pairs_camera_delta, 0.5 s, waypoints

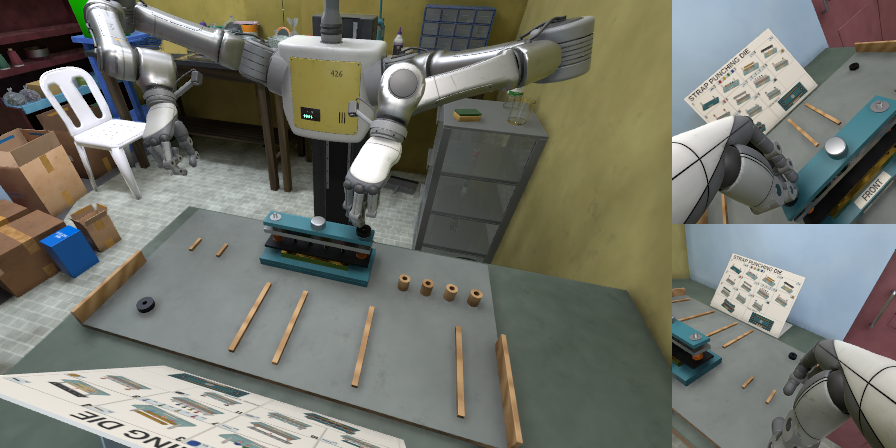R -335 -125 728, 32 79 52, -10 58 -81, 16, tips 16 28 122, 17 74 124, 7 47 80, -11 44 71. L 44 -17 610, -2 78 63, 45 -55 70, 0, tips 17 -43 134, 25 -57 136, 7 -60 136, -10 -43 71. Base. Camera 517, 2 -78 -63

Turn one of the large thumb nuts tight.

R: position x=+0 y=+0 z=+0 index index_x=+0 index_y=+0 index_z=+0 middle middle_x=+0 middle_y=+0 middle_z=+0 ring ring_x=+0 ring_y=+0 ring_z=+0 | L: position x=+6 y=+4 z=-6 rotation rx=+0.0 ry=-6.6 rz=-5.9 grip=+34 thumb thumb_x=-3 thumb_y=+19 thumb_z=+0 index index_x=+0 index_y=-20 index_z=+0 middle middle_x=+0 middle_y=-17 middle_z=+0 ring ring_x=+0 ring_y=+0 ring_z=+0 | base forward=+0 left=+0 turn_left=+0.0
